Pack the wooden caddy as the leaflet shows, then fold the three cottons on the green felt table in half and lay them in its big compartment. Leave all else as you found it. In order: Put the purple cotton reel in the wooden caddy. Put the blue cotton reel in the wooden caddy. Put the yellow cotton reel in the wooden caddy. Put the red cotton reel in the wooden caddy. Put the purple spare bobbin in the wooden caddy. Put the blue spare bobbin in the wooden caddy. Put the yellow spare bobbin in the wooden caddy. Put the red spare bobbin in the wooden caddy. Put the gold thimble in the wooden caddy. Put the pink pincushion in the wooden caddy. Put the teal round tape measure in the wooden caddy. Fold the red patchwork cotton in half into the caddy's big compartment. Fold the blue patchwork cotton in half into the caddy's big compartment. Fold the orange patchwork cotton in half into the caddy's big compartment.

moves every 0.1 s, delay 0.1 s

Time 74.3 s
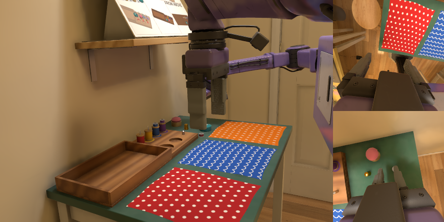C514 R528582555457587525550500587030e635524542 L518538378500600500549500587094e547493300

R505510510
R503507507
R501504504
R501502502
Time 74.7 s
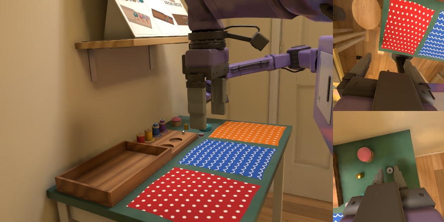C514 R529585558457587525550500587030e636525542 L518538378500600500549500587094e547493300

hold
R501501500
hold
hold
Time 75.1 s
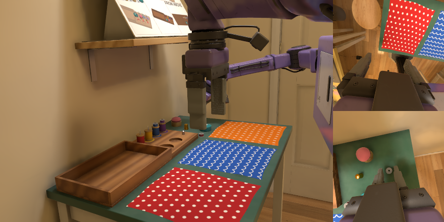C514 R529585559457587525550500587030e636525542 L518538378500600500549500587094e547493300

hold
R499504501
R497509501
R496513502
R496514502
